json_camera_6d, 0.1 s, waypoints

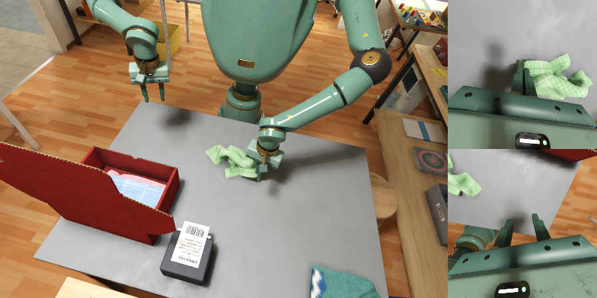R -230 -171 815, -7 62 78, -98 11 -18, 40. L 125 77 868, -7 62 78, -89 -39 24, 2. Base. Camera 784, 6 -62 -79
{"right": {"position": [-0.230, -0.171, 0.815], "rotation": [0.200, 0.777, -0.597, -0.977, 0.113, -0.181], "gripper": 0.040}, "left": {"position": [0.125, 0.077, 0.868], "rotation": [-0.453, 0.675, -0.582, -0.889, -0.392, 0.237], "gripper": 0.002}, "base": [0.000, 0.000, 0.000]}

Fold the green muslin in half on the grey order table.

{"right": {"position": [-0.230, -0.172, 0.815], "rotation": [0.184, 0.780, -0.598, -0.980, 0.100, -0.172], "gripper": 0.040}, "left": {"position": [0.138, 0.094, 0.881], "rotation": [-0.453, 0.678, -0.579, -0.889, -0.390, 0.238], "gripper": 0.000}, "base": [0.000, 0.001, 0.000]}
